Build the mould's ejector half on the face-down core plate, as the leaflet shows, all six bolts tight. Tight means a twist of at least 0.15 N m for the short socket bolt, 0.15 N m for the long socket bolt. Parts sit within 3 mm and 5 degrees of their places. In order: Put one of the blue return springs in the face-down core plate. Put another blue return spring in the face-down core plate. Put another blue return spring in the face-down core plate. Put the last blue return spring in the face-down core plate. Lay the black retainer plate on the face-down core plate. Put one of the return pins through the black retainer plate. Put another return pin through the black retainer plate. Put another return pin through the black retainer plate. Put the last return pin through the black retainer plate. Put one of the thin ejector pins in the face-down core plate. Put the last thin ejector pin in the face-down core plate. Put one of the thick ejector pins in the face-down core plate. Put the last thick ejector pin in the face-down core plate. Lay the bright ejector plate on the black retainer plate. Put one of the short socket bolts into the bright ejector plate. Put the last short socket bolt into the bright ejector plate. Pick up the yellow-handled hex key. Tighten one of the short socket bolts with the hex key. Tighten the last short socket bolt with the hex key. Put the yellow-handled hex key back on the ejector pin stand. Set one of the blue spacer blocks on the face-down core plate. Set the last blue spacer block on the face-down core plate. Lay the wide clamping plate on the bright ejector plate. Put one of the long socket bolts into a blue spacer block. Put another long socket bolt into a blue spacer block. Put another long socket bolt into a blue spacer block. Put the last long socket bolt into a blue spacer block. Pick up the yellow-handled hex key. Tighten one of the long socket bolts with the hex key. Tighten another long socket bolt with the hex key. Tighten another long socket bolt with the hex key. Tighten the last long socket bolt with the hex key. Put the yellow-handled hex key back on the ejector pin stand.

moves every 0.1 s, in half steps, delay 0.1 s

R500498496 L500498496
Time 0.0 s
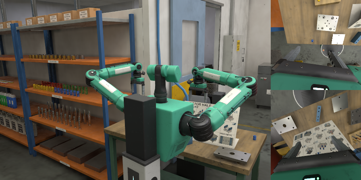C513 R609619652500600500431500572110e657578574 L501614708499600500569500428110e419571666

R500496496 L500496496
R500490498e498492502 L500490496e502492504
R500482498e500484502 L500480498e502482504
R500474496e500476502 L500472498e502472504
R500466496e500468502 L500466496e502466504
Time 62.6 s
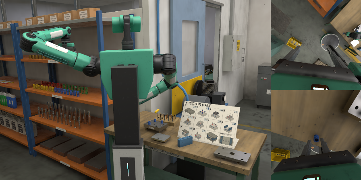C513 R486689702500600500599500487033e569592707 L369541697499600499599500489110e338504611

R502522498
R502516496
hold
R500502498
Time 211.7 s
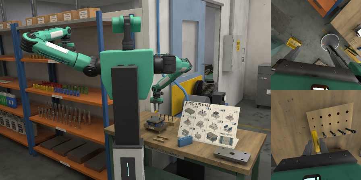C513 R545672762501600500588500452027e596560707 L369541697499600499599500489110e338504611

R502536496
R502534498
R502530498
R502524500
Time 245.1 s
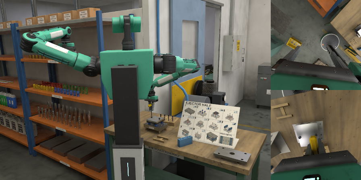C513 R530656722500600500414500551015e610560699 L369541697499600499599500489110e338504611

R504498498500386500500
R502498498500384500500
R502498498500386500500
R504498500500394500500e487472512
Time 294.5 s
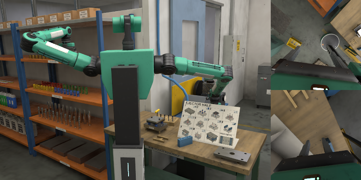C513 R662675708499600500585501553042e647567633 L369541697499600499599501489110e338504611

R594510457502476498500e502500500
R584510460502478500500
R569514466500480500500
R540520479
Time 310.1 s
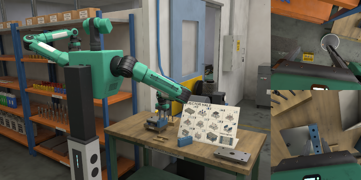C513 R551670704501600501576500435037e572597615 L367541765499600500581500442110e297504705

hold
hold
R500500496
hold
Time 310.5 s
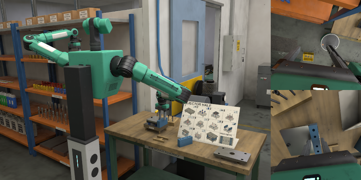C513 R551670704501600501576500435036e572597615 L367541765499600499581500442110e297504705

hold
R500486498
R501472494
R510464479500502500500
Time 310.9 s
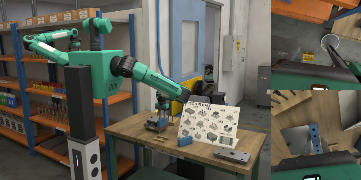C513 R551669704501600501576500435036e573597615 L367541765499600499581500442110e297504705

R519466459500506500506
R533484438500510500500
R543508419500514500500
R548520408500516502500
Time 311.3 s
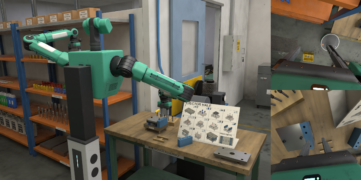C513 R556664694501600501572500430042e575592607 L367541765499600499581500442110e297504705

R548522410500516502500
R550522408500516500500
R550520408500516500500
R548520408500516500500
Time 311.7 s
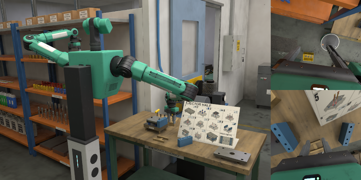C513 R568670672501600501562500421042e576584584 L367541765499600499581500442110e297504706

R548522408498516500500e499454440
R548522408498516500500
R548520414500516500500
R541520421500514502500
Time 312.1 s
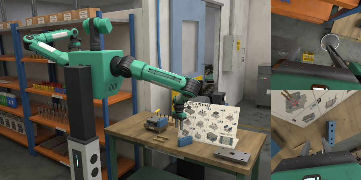C513 R579675652501600500551500414042e575574571 L367541765499600499581500442110e297504706

R533522436500510500500
R520524461500506500500
R510524481
R501518494
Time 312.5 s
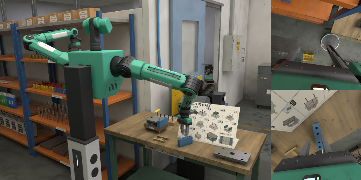C513 R584679643500600500547500412042e574571567 L367541764499600500581501442110e297504706

R500508496
hold
R500498498
hold
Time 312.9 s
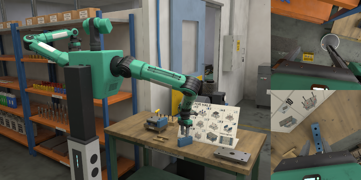C513 R584681642500600500547500412042e574572567 L367541765499600500581500442110e297504706

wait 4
R498498500
hold
hold
hold
R499510492
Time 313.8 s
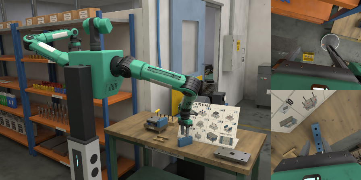C513 R584681642500600500547500412042e574573567 L367541765499600500581501442110e297504706

R500520486500502500500
R499522488
R499520494
R498512498
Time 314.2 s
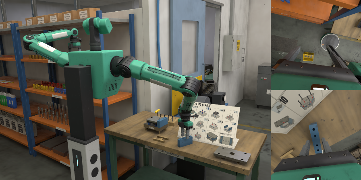C513 R584685641500600500546500411042e573574568 L367541765499600500581501442110e297504706

R498502500
hold
R500498498500500500460
R500498498500500500460
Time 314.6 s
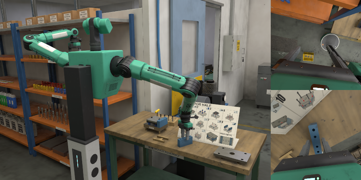C513 R584686641500600500546500411042e573575568 L367541765499600500581501442110e297504706

R500498498500500500460
R498498500502500500472
hold
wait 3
R498484500
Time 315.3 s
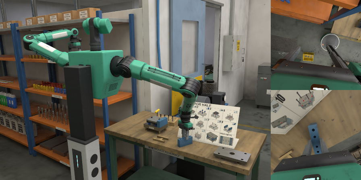C513 R584686641500600500546500411028e573575568 L367541765499600500581501442110e297504706

R498466500
R500436500500500498500
R498412500
R496392500
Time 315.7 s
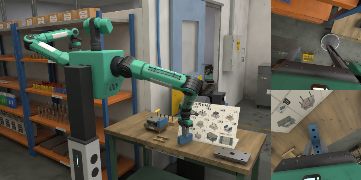C513 R584679641500600500546500411028e573571566 L368541765499600500581501442110e297504706

R491394505
R479418529502496500500
R462444553500492500500
R448462574500490500500
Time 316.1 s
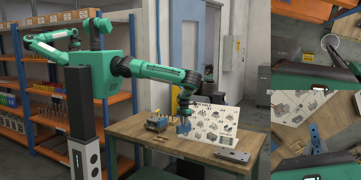C513 R581661645500600500548500412028e573563562 L367541764499600500581501442110e297504706

R439474584502490500500
R436478588502490500500e514552565
R433478586502490500500e512550573
R435476584502490500500e509550575
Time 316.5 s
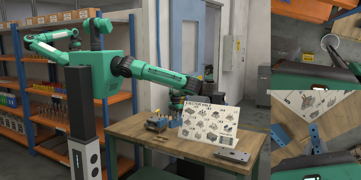C513 R569657663501600500554499416028e576573572 L367541765499600499581501442110e297504706

R433478584500488500500e506552584
R435478586500488500500e502550590
R437480586502490500500e498544591
R437478586502490500500e495540595
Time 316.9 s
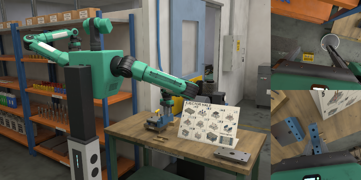C513 R555654682501600499561499421028e577584590 L367541765499600500581501442110e297504705

R437478584502490502500e491534598
R435478584502488502500e485530600
R437478582502488500500e481524601
R437476582502490500500e477520601
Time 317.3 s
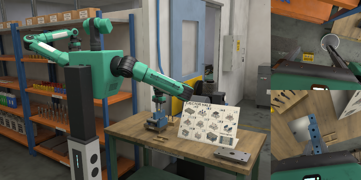C513 R542652701500600500568500426028e575592611 L367541765499600499581501442110e297504705

R439478582500490500500e474516602
R442480577500490500500e471512594
R448480568502492500500e469508584
R456488555502494500500e474506567
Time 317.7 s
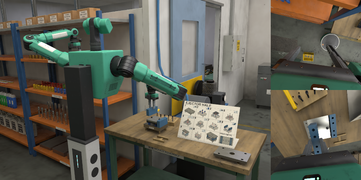C513 R529650719501600500573500432028e569596633 L367541765499600499581500442110e297504705

R465500544502494500500e474506555
R477522529e478510535
R487540514500498502500e480516518
R496548502e485520506
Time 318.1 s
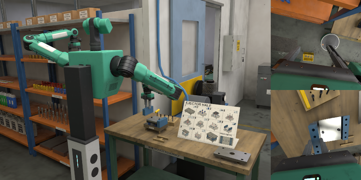C513 R522654728501600501575500434028e564599644 L367541765499600499581500442110e297504705

R500546498e486518502
R502532496e490512501
R499518494e494506501
R500504496e496502502
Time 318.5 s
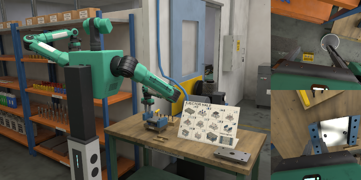C513 R522665729500600500575500434028e560603644 L367541765499600499581500442110e297504705

R500498496e498500504
Re500498504
hold
hold
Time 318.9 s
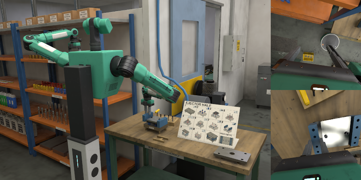C513 R522666729500600500575500434028e560604644 L367541765499600499581500442110e297504705

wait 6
R501490494
hold
R502488496
hold
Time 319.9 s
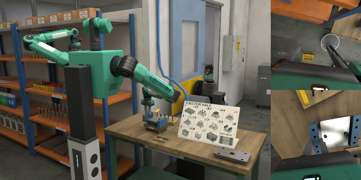C513 R522666728500600500575500434028e560604643 L367541765499600499581500442110e297504705

hold
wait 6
R503492494500500498500
R505494491
R507494491500498500500
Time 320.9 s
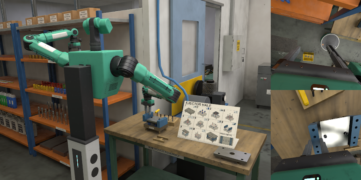C513 R523666728501600500575500434028e561603643 L367541765499600499581500442110e297504705

R507494491
R505496493500500500500
R502500496
R500500498
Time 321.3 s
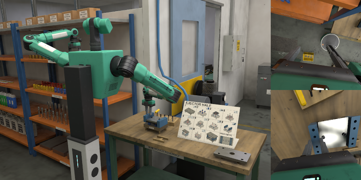C513 R524667727501600500576499435028e561603642 L367541765499600499581500442110e297504705

R500500496
R500500496
R500500496
R500496498
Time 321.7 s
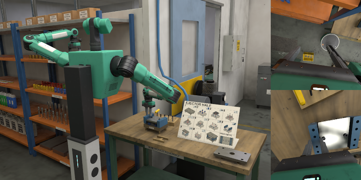C513 R524670727501600500576499435028e561604642 L367541765499600499581500442110e297504705

hold
hold
R500496496500500500510
R500496496500500500508
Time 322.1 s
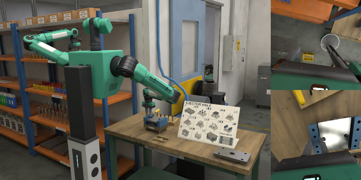C513 R524671727501600500576499435028e560605642 L367541765499600499581500442110e297504705

hold
R502502496
hold
hold
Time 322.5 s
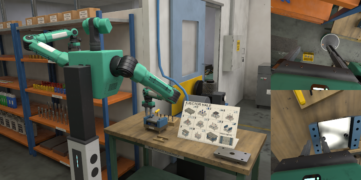C513 R524670727501600500576499435036e560604642 L366541765499600499581500442110e297504705

hold
hold
R500484496
R503470494
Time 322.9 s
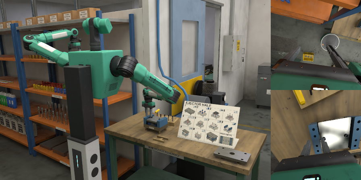C513 R524670727501600500576499435036e561604642 L366541765499600499581500442110e297504705

R514458482
R528454467500500500464
R550472444
R566498426
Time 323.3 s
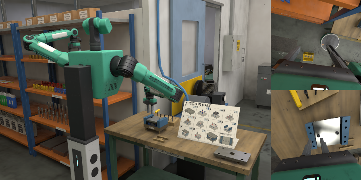C513 R528662722501600500576499435019e564601639 L366541765499600499581500442110e297504705

R573512417500498500500
R573514415
R573512417
R575512417
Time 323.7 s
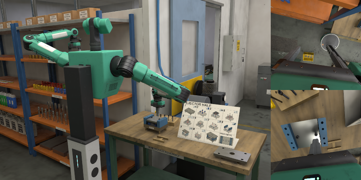C513 R544664704501600500576499436000e572597620 L367541765499600499581500442110e297504705

R573512419
R573512417
R575512415500498500500
R573512417e510456426
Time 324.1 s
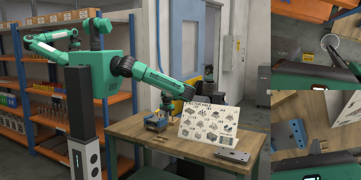C513 R560667687501600500577499436000e576590600 L367541765499600499581500442110e297504705

R575512417
R575512417
R573512417
R575510417500498500500
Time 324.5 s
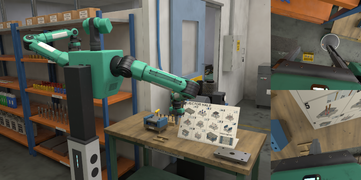C513 R577670669500600500577499436000e577581584 L367541765499600499581500442110e297504706

R573512417
R575512417
R573512419
R575512417
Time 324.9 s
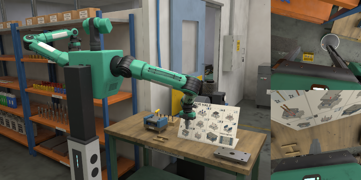C513 R595673648500600500578500437000e576572571 L367541765499600500581500442110e297504706

R573512417
R571512419502498500500
R573512417
R573510417
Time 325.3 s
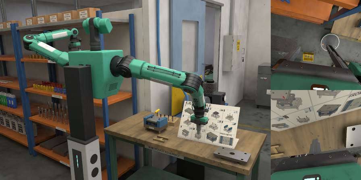C513 R609676633500600500578500438000e574568566 L367541765499600500581500442110e297504706

R573510419
R575512417
R573512419500498498500
R571512419
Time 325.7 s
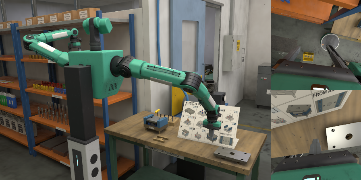C513 R626679614500600500578500438000e573566563 L367541765499600500581500442110e297504706

R573512417
R571512419
R564512428
R555514437e506534532
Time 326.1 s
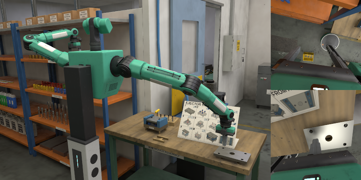C513 R641682597500600500579500439000e573570565 L367541764499600500581501442110e297504706

R534520460
R514524484
R504518496
R500508498
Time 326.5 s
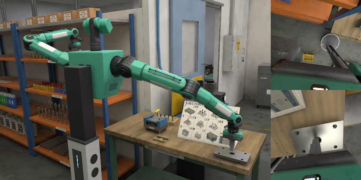C513 R648687590500600500579500439000e574578571 L367541765499600500581501442110e297504706

hold
hold
hold
hold
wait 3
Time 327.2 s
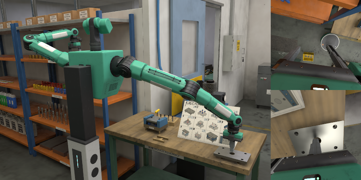C513 R648687589500600500579500439000e574579572 L367541765499600500581501442110e297504706

R498496500
R496496502
hold
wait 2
R499504490498498500500
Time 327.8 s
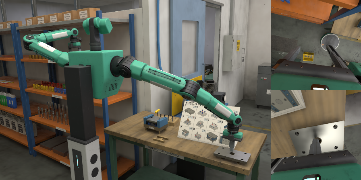C513 R648687590500600500579500439000e574579572 L367541765499600500581501442110e297504706

R496512484
R497518488
R497520494
R498520498
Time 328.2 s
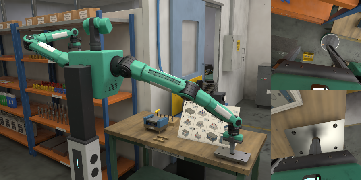C513 R648690588500600499579499439000e574581573 L367541764499600500581501442110e297504706

R498516498
R498508500
R498502500498500500525
R500500498
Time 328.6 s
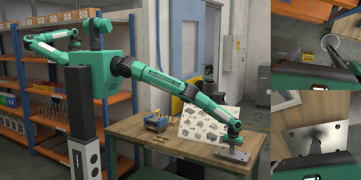C513 R648694588500600499579499439000e573584576 L367541765499600500581501442110e297504706

R498500498500500500500
hold
hold
hold
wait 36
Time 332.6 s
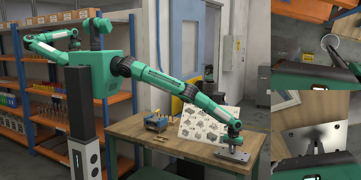C513 R648694588500600498579499439011e573585577 L367541765499600500581501442110e297504706

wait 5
R498490500
R496480500
R496470500
R496462498
R498462498
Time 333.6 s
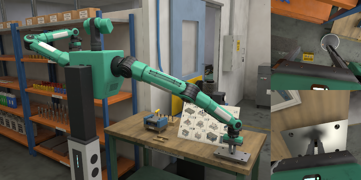C513 R648694588500600498579499439011e573583574 L368541764499600500581501442110e297504706

hold
hold
hold
hold
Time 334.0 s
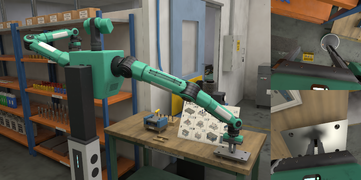C513 R648692588500600499580499439011e573581573 L367541764499600500581501442110e297504705

hold
hold
hold
hold
